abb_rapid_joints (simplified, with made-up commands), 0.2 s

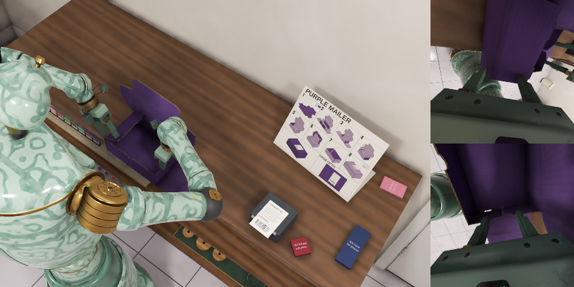R joints 54 32 -75 100 88 -96 2, 412 -100 81, 1 16 -99, 100 2 1, 58. L joints 67 52 -95 115 93 -54 73, 359 124 112, -1 -51 -86, 0 -86 51, 69. Torso joints 424. Base. Camera -211 -731 1493, 46 32 -83, 59 -80 2
T_ROB_R: MoveAbsJ [53.6,31.6,-74.7,99.8,88.5,-96.0,1.7], v10, fine, tool0;
T_ROB_R: g_MoveTo 58.0;
T_ROB_L: MoveAbsJ [66.5,52.3,-95.3,114.9,93.2,-54.2,73.4], v10, fine, tool0;
T_ROB_L: g_MoveTo 68.8;
Set_torso [424.3];
Set_base [0.0,0.0,0.0];

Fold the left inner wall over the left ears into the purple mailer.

T_ROB_R: MoveAbsJ [53.1,31.4,-74.7,99.0,87.9,-95.5,1.1], v20, fine, tool0;
T_ROB_R: g_MoveTo 58.7;
T_ROB_L: MoveAbsJ [67.0,48.3,-97.6,113.0,88.3,-58.7,80.6], v150, fine, tool0;
T_ROB_L: g_MoveTo 71.7;
Set_base [0.0,-0.1,0.0];
